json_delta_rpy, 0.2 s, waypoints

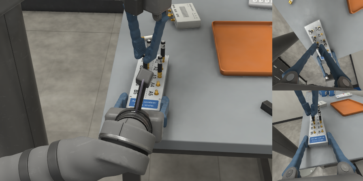R 404 -22 24, -28 86 -42, 95 31 0, 69. L 366 64 84, 0 0 -100, 97 -26 0, 8. Camera 694 -627 604, -35 69 -63, 90 45 -1

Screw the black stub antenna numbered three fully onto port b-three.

{"right": {"position": {"x": 0.0, "y": 0.0, "z": -0.1}, "rotation": {"roll": 0.0, "pitch": 0.1, "yaw": 0.1}, "grip": 0.48}, "left": {"position": {"x": 0.0, "y": 0.1, "z": 0.0}, "rotation": {"roll": -0.5, "pitch": 0.1, "yaw": -35.5}, "grip": 0.00}}
